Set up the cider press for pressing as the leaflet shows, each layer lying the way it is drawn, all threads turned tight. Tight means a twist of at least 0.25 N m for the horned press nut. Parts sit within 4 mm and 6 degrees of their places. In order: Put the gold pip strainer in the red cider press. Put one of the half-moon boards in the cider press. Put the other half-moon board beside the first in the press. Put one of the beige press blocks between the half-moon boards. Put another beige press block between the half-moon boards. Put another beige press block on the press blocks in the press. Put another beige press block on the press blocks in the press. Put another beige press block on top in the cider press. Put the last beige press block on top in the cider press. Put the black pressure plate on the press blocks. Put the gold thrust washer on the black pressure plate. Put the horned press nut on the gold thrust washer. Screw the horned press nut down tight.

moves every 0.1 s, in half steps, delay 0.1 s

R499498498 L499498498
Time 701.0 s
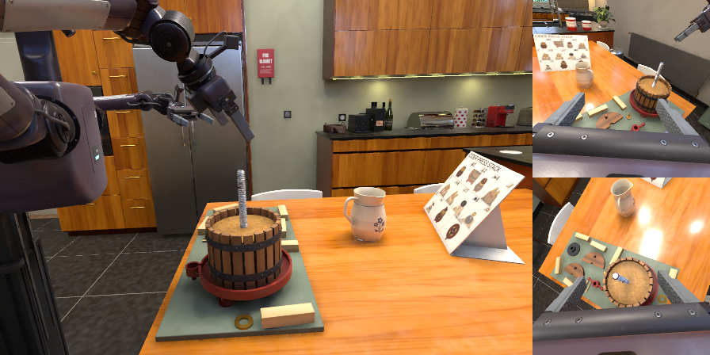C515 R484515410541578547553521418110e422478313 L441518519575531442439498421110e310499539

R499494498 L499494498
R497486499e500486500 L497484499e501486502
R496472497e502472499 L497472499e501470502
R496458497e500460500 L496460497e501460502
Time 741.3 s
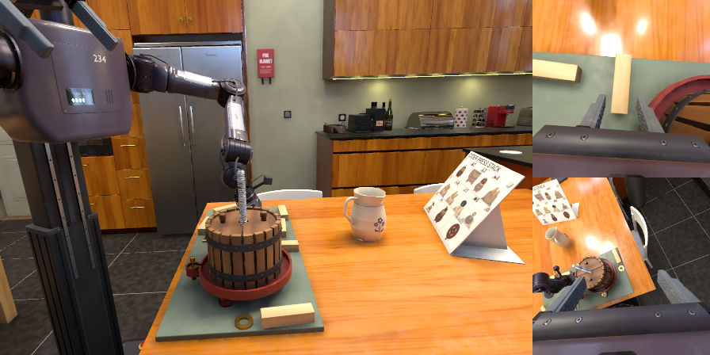C515 R438481359562578503478521405110e325444335 L500603462547588501501500400047e469492522

hold
L505516502
L510536502501500497500
L510542502
L510536502
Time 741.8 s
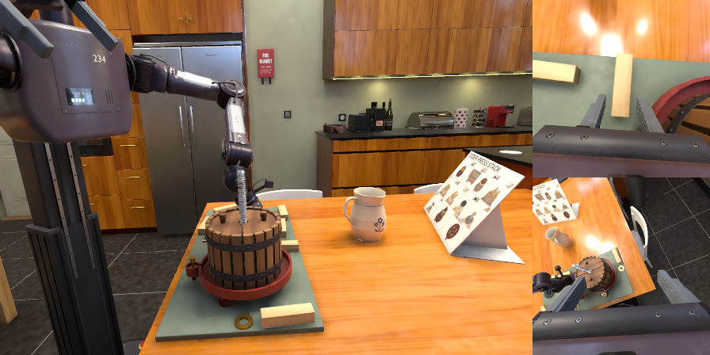C515 R438481359562578503478521405110e325444335 L501607462548588501501500400047e469494520

L507530501
L503522501
L501510502
hold
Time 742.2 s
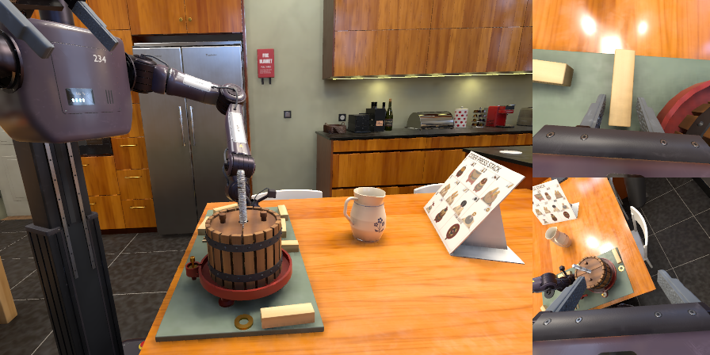C515 R438481359562578503478521405110e325444335 L503614462548588501501500400047e468498517

hold
L498498501500500500460
L498498501500500500460
L500498500500500500460
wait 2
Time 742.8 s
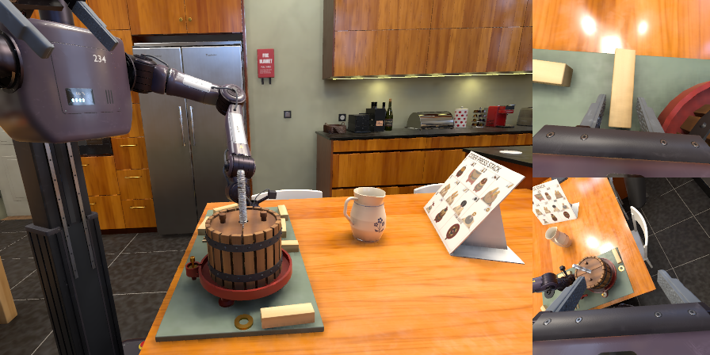C515 R438481359562578503478521405110e325444335 L503615462548588501501501400045e468498517

L496500502499500498462
hold
hold
L499496503
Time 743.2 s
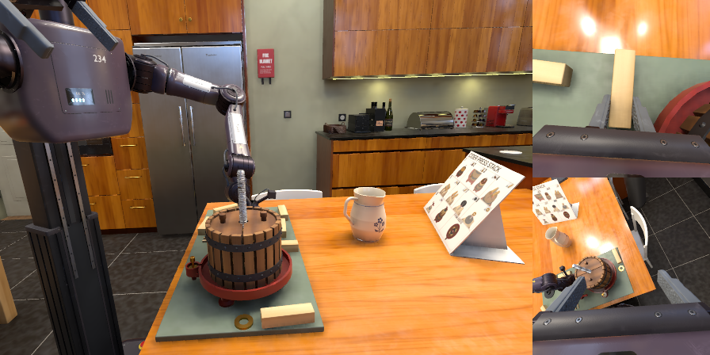C515 R438481359562578503478521405110e325444335 L503615462549587501501500400031e468498517

L499474503
L498446501
L493420504e503458528
L485404506e500454534
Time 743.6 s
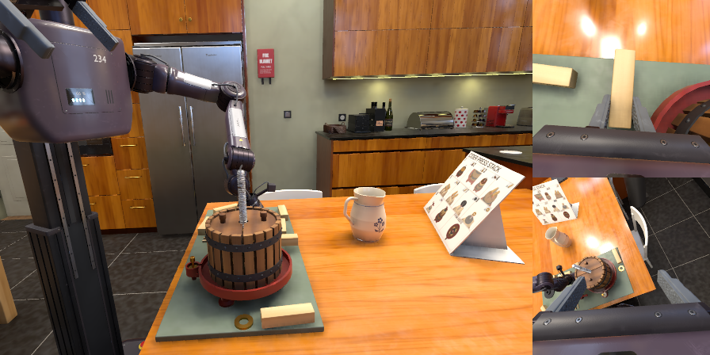C515 R438481359562578504478521405110e325444335 L503607462549587501501500400031e468496520

L473398509e496454540
L462400513e493460538
L457402509501498502500e494466528
L454406502e500470513
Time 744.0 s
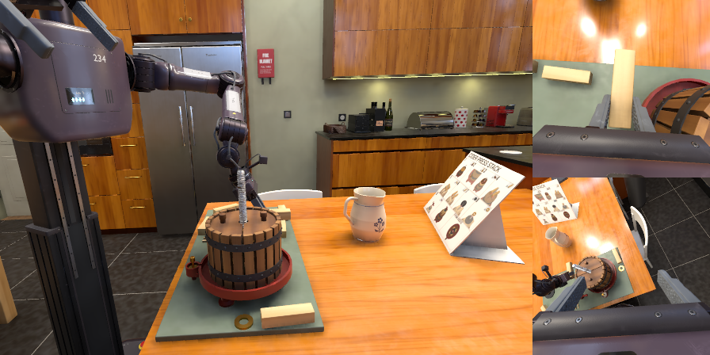C515 R438481359562578504478521405110e325444335 L496585464549587500501500400031e467485529

L449416479e513474477
L448430452e529470433
L452452426502498499500e542458386
L457472408e534444354
